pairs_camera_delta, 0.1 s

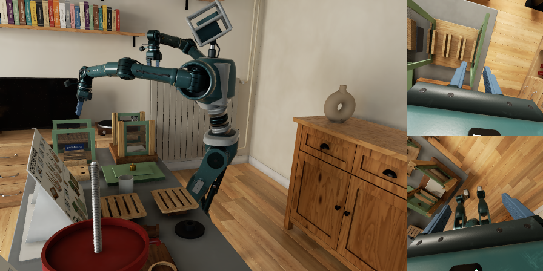R -291 -362 1857, -6 96 27, 24 -25 94, 110. L -648 -122 1657, -30 94 16, -39 -27 88, 36. Base. Camera 593, 6 -96 -27

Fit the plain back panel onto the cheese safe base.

R: position x=+0 y=+0 z=+0 rotation rx=-0.1 ry=+0.0 rz=+0.0 | L: position x=-12 y=+1 z=+3 rotation rx=-0.3 ry=-0.2 rz=+0.9 | base forward=+0 left=+0 turn_left=+0.0
